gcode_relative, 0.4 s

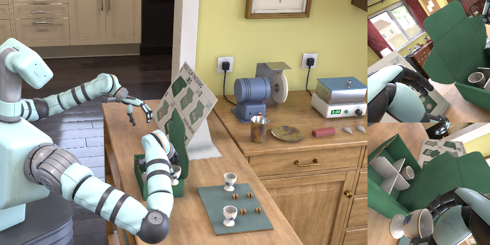R 480 -277 154, 30 -21 -93, 77 63 11, 39, tips 12 12 104, 18 64 105, 4 63 105. L 609 51 163, 1 -41 -91, -60 73 -34, 45, tips 13 -10 104, 18 -68 105, 3 -68 105. Base. Camera -577 -1336 1106, 64 62 -46, 71 -70 5

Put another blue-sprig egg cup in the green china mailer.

T1 G91 G1 X55.8 Y70.8 Z-11.4 A-4.1 B-1.7 C-4.4 S24.9
T2 G91 G1 X0.2 Y0.5 Z-0.1 A0.0 B0.0 C0.0 S45.3
